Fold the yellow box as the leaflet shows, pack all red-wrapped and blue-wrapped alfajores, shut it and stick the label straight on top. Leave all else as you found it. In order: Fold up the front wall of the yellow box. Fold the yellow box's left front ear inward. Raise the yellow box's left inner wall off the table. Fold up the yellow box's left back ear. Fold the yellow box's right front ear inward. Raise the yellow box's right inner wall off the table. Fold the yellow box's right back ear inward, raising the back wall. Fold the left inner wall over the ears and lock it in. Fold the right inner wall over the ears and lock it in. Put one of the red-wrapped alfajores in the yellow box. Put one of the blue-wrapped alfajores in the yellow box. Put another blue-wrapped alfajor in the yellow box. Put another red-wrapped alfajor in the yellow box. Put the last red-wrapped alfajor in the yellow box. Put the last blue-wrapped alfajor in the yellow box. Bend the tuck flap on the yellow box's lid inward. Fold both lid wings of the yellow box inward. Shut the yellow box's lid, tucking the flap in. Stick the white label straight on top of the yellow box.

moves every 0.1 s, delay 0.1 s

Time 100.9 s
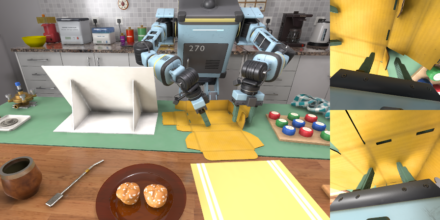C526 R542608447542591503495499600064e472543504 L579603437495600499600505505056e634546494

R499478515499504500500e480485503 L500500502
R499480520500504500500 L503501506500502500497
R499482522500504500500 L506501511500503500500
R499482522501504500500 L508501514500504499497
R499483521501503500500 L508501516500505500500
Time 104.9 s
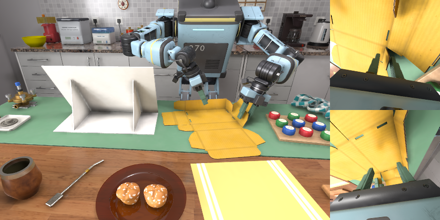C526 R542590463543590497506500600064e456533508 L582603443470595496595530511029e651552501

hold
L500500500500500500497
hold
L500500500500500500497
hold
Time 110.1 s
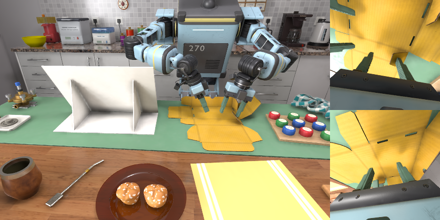C526 R542596462541591497505501600064e460537507 L569598448478598500598522496064e640550497

R478487531502511511500 L506490519491499493500
R479498533502512512500 L504492523487498492500
R480503535503513513500 L501498525486498492500
R480503535503513514500 L498504524486499493500
R480503535502513514500e497489501 L497509523485499494500
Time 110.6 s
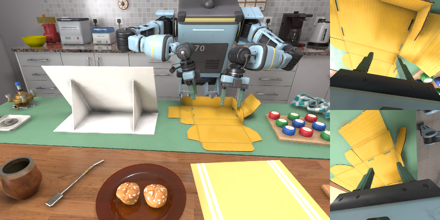C526 R531591479520598494527501596064e450528511 L571594459492597478600507496064e647548498

R481502534502513514500 L497513521486499494500
R484502528502511511500 L498523514492499496500
R488502520502508508500 L499531506497500498500e498512504
R493501511 L500528501
R499500504501501502500 L500520500
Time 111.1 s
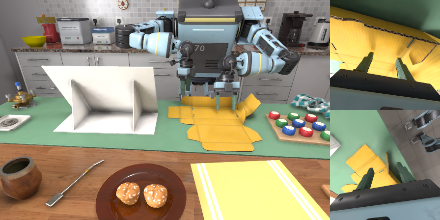C526 R522592494499600494544506590064e449525512 L570605467500593462600499496064e646554500

L500515500
L500515500
L501516500
hold
hold
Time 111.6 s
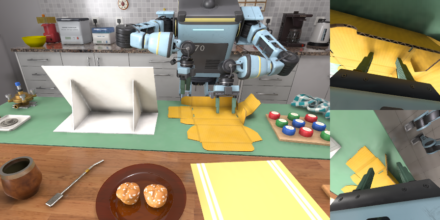C526 R522591495498600495544506589064e449524511 L570608467499592461600500496063e647556501

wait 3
R499501497
hold
R499501497
hold
hold
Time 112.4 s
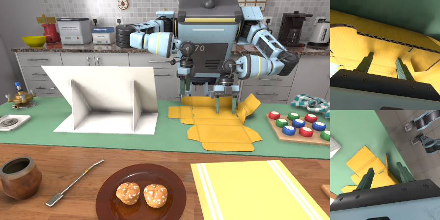C526 R522592494498600495544506589064e449525511 L570608467499592461600500496063e647556501

hold
R501512496
R500525493500502500500
R496533488500504500500
R492533482500505499500e500513502
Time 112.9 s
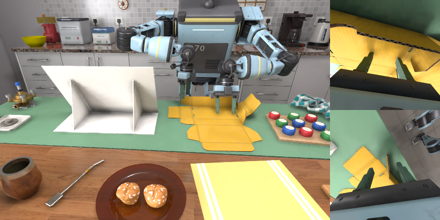C526 R522599493497600495546506589064e450528511 L570608467499592461600500496063e647556501

R485520475500508499500
R480503469500511500500
R487495470500514500500
R498495474500516500500
R507497476500516500500
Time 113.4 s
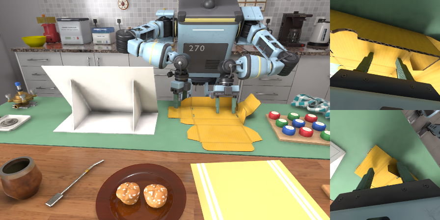C526 R515604480497600495563505578064e449531512 L570608467499592461600500496063e647556501

R512498479500515500500
R516499485500514500500
R519501493500513500500
R521504500500513499500e517502492
R522507504500513499500
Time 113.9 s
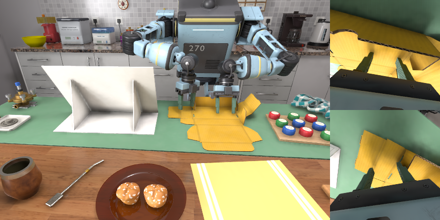C526 R523603472496600496581506558064e457532507 L570608467499592461600500496063e647556501

R519509507501512500500
R515509510501512500500
R512506510500511500500
R510504511500509500500
R505502506500505500500
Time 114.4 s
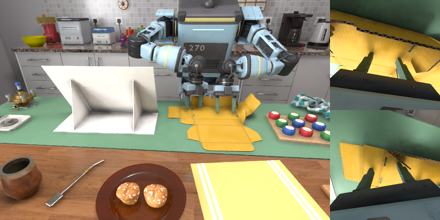C526 R532607478495600497592505538064e464535505 L570608467499592461600500496063e647556501

R500501500
R490498492500502500500
R479495486501505500500
R466494486501509499500
R457495491500513498500e466493516
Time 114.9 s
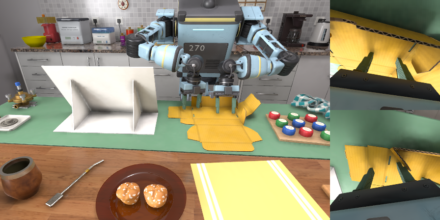C526 R526605475495600498595505530064e462535506 L570608467499592461600500496063e647556501

R459499494501517496500e465495519
R468503494501517493500
R476508494501516492500
R481512495501514493500
R489516496501509495500
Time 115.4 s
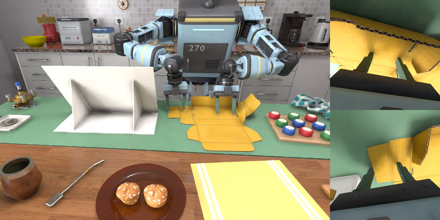C526 R509605473504600499600496504064e445534516 L570608467499592461600500496063e647556501

R498517497
R501512498
hold
hold
R507509499
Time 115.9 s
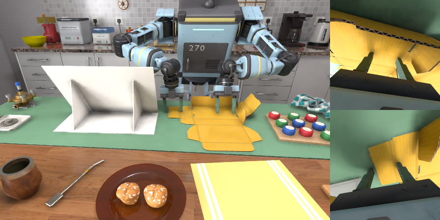C526 R506609473506600499600494495064e444536518 L570608467499592460600500496063e646556501

R512508500500499498500
R516507500
R518506500 L500516500
R514506500
R512505500
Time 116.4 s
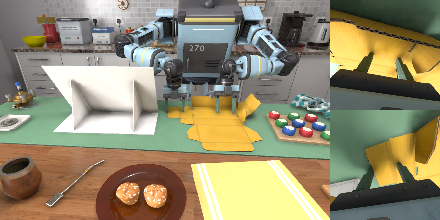C526 R508609473504600499600496495066e446537516 L570608467499592461600500496063e647556501

R512503500
R512500500
R513496500
R515491500e501495498
R518487500
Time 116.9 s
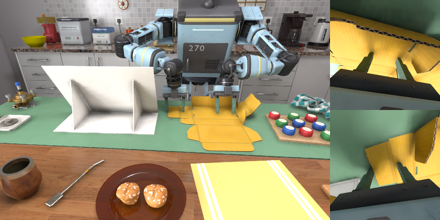C526 R509608473504600499600496495066e446537516 L570608467499592461600500496063e647556501

R522484500
R526483500
R526486500
R512494501
R493504501
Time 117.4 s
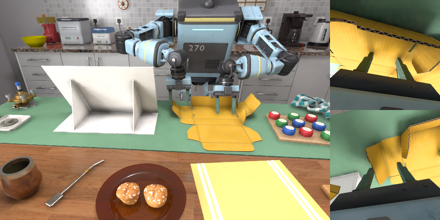C526 R514598472504600499600496495065e448532513 L570608467499592461600500496063e647556501

R481519501
R479528500
R488527498e494508507
R498520498
R508510498
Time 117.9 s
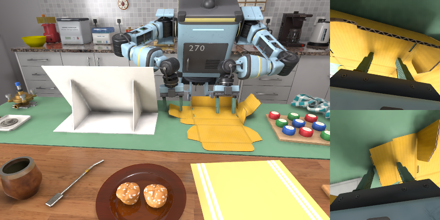C526 R506609473508600499600492496064e443536518 L570608467499592461600500496063e647556501

R513502498
R518490499500499497500
R516477499500499496500
R519468499500500494500
R523467498500500494500
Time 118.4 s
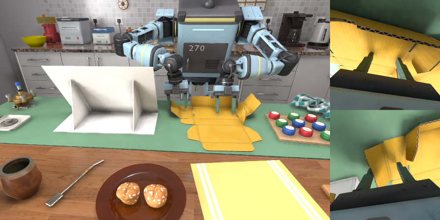C526 R513602473510599499599490496065e445535516 L570608467499592461600500496063e647556501

R527470498500499493500e506489493
R530474498500500492500
R536479498500500489500
R541484498500499485500
R541491498500500483500
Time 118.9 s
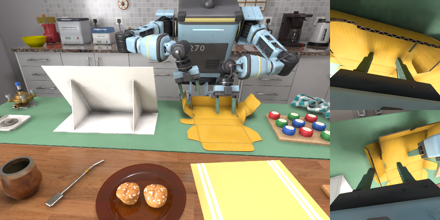C526 R529587472526596498596474497065e449531512 L570608467499592461600500496063e647556501

R538497498500500483500
R523501498500500489500e503508500
R505503498500500497500
R485503499500500506500
R471505499501500512500
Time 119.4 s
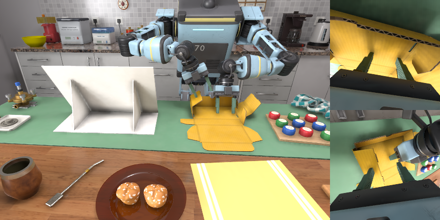C526 R541585472542590498590457497064e452535511 L570608467499592461600500496063e647556501

R470508496501500512500
R473512492500500510500
R473514482500501510500
R472516471501501511500
R479514461501500511500e519495487
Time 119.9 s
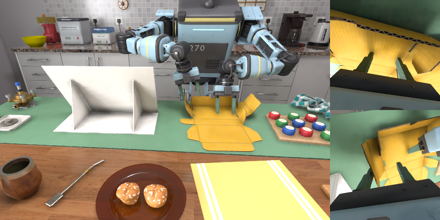C526 R525590468523597498597477496064e450532512 L570608467499592461600500496063e647556501

R488513457500500510500e528496483
R493519462500500508500e528502486
R495528472500500506500e524509490
R497534484e516514495
R499534493e508515500
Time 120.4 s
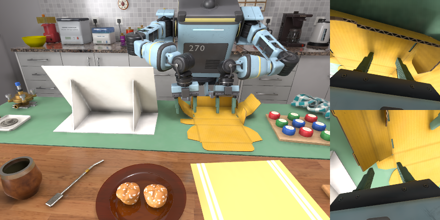C526 R519600450508600500600492496064e462532505 L570608467499592461600500496063e647556501

R501527498
R502519499
R502510499
R501508499
hold
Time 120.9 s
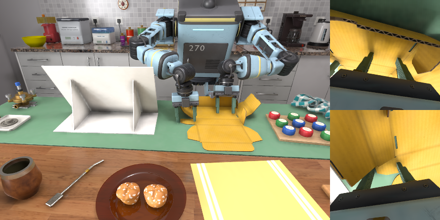C526 R520609449507600499600493496065e466537504 L570608467499592461600500496063e646556501

hold
R506507498 L501517501
R511507498 L501518501
R515506498
R516506498 L501518501
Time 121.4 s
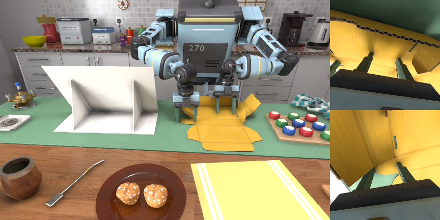C526 R520609449504600500600495495065e467537504 L570608467499592460600500496063e647556501

R513505498
hold
R511502498
R511499499
R512494499
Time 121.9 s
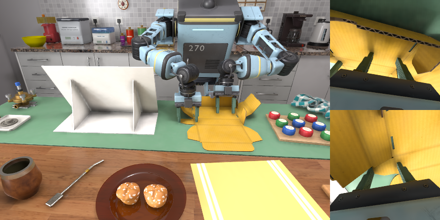C526 R521609449504600500600496495066e469537503 L570608467499592460600500496063e647556501

R514489499
R517485499
R519484499
R522484499
R520487499
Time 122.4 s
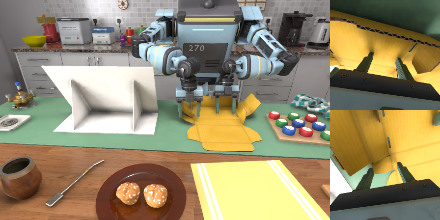C526 R523602449504600499600496495066e469535503 L570608467499592460600500496063e647556501

R505499499
R488511499e485503506
R484523499
R489528499
R498522499
